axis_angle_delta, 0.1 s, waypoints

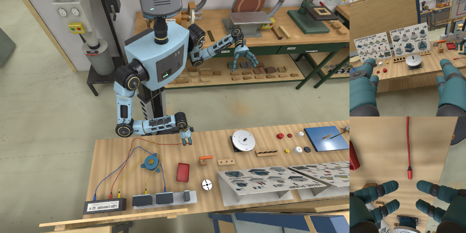R 379 -102 71, 28 10 -95, -71 69 -14, 26, tips 19 -21 109, 19 21 109, -19 21 109, -19 -22 109. L 362 401 361, 75 -59 -31, -66 -72 -22, 112, tips 19 66 131, 19 -66 131, -19 -66 131, -19 66 131. Base. Camera 589 -459 1051, -35 37 -86, 71 70 1

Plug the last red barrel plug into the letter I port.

right position: 0.2 0.9 -0.5; rotation: 0.59 -0.23 0.77 1.6; gripper: 2.6; thumb: 0.0 0.0 0.0; index: 0.0 0.0 0.0; middle: 0.0 0.0 0.0; ring: 0.0 0.0 0.0
left position: -0.1 -0.1 0.1; rotation: 0.36 -0.85 -0.38 0.1
base: 0.0 0.0 0.0
